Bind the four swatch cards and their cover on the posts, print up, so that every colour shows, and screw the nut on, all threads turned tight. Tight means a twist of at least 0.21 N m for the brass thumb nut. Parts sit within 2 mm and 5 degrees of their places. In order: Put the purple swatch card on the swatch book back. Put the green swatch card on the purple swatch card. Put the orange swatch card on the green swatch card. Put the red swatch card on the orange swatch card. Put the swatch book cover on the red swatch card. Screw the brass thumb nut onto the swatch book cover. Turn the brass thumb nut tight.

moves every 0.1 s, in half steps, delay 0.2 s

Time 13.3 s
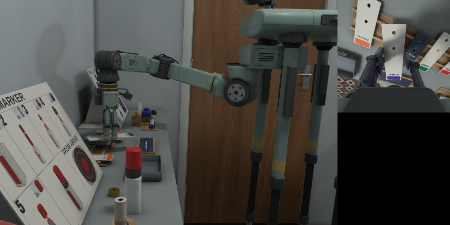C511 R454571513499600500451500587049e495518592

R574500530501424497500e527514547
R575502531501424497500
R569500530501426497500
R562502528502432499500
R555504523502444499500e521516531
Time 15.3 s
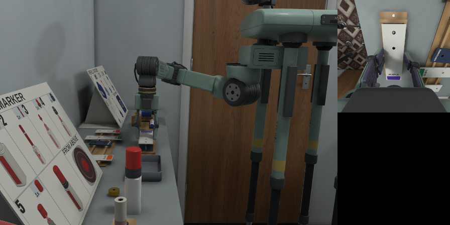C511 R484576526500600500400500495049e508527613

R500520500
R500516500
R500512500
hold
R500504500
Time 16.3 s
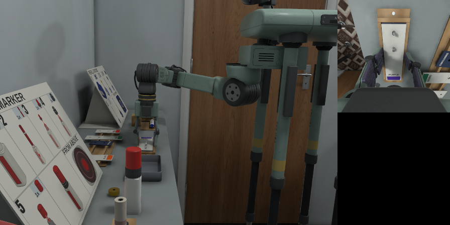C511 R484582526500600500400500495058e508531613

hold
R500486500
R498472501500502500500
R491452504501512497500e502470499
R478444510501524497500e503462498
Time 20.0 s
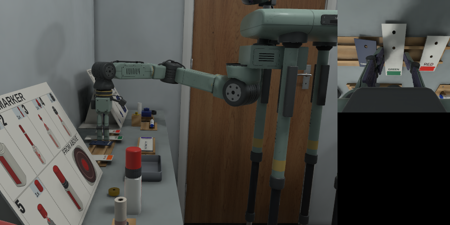C511 R442582545500600499494501600050e506525610

hold
hold
R501488502e502486499
R503470501501498502500
R519446492501480502500
R538438481500460500500
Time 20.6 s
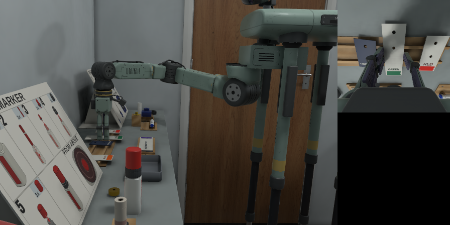C511 R442582546501600500494500600049e506524609

R557456473499440498500e510484508
R571482466499424498500e515494514
R580500465502416499500
R577502464502418499500
R579500463501418497500e503514508
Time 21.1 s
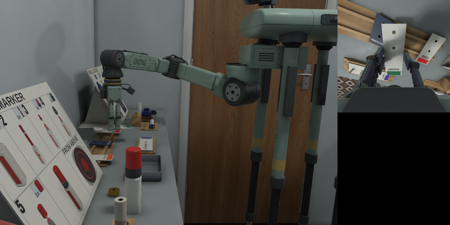C511 R453571541499600500455500589049e509519611

R579500463499416498500e502512506
R577500467499418498500e499512503
R572502468501424497500e494516499
R563504472501434497500e492516496
R549506476499448498500e494510495
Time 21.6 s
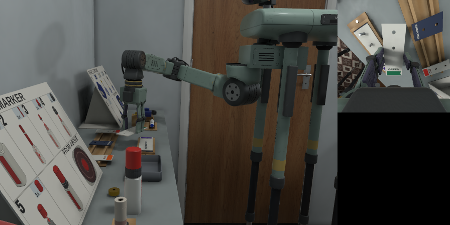C511 R475571531499600500404499529049e509523613

R531510486499466498500e495512496
R518514490500482500500e496510498
R507512495500492500500
hold
R500500500
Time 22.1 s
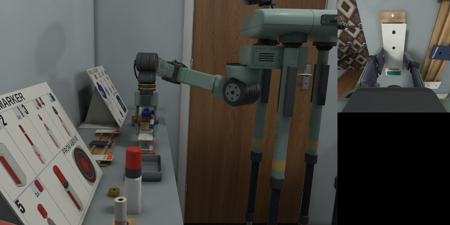C511 R484573526500600500400500496049e508525612

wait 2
R500502500
R500504500
R500508500
R500510500
R500516500
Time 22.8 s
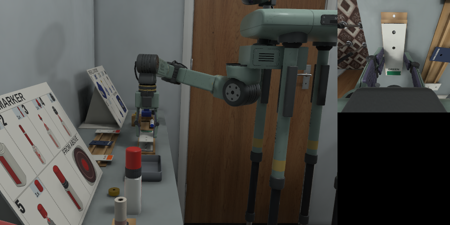C511 R484574526500600500400500494049e508526612

R500520500
R500524500
R501522502
R501516502
R500510500
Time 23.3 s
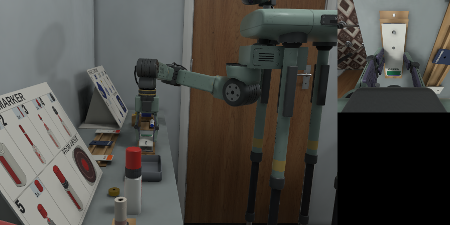C511 R484578526500600500400500495049e508528613

hold
R500504500500500500513
hold
hold
hold
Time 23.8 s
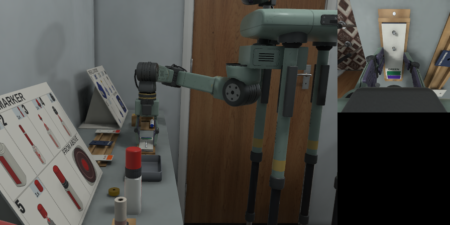C511 R484581526500600500400500495051e508530613

hold
hold
R500488500
R498472497500502500500
R488454489500512500500
R477448477500528500500e483462475
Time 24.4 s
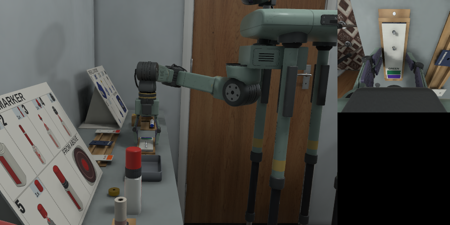C511 R484579526500600500400500495063e508530613

R459464461500548500500e472460459
R444484443500566500500e461468442
R436500437500574500500e458478434
R434502436500576500500e460478431
R433500434500576500500e463480428
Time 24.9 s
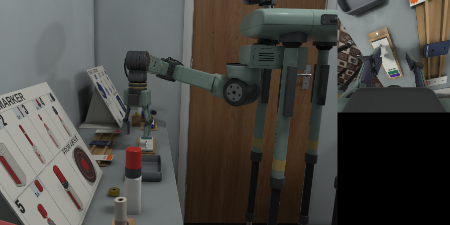C511 R475571517500600500405500532063e502522604

R433500434499576503500e466482426
R434502436499576503500e469488427
R436500437499574503500e473488424
R439502440498572501500e476490426
R444506443498566501500
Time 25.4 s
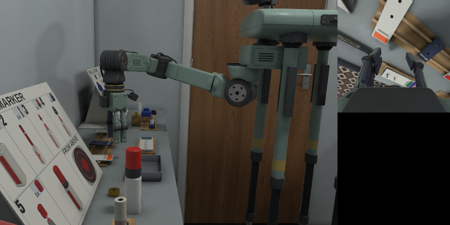C511 R458571500501600500447500585063e493517585

R455516456499552503500
R466528468501538502500
R479530480501522502500
R493524493498508501500
R498512501498502501500
